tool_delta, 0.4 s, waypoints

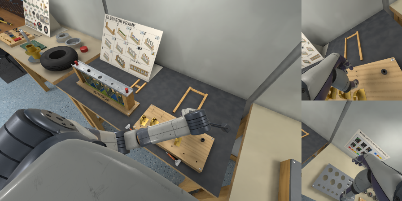R 580 142 -54, 0 100 0, 56 0 83, 96, tips 15 -12 123, 21 106 124, 4 106 125, -13 107 122, -28 104 102. L 190 583 302, -1 100 -4, -25 -4 -97, 19, tips 15 -23 124, 15 -71 125, 6 -44 74, -10 -40 66, -21 -39 60. Base. Camera 699, 0 79 62, 100 0 0

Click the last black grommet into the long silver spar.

R500500500500500500500 L586524533501500500499t500500500i500500500m500500500l500500500 B500500500
